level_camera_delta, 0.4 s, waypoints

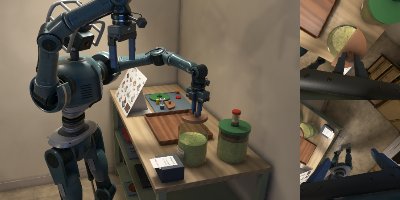R -90 248 969, 0 100 0, -43 0 -90, 110. L 228 588 1284, 0 100 0, 61 0 -80, 23. Base. Camera 1721, 0 38 93, 100 0 0

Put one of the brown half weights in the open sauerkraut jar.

R499500501 L497551487500500500491 B500500500
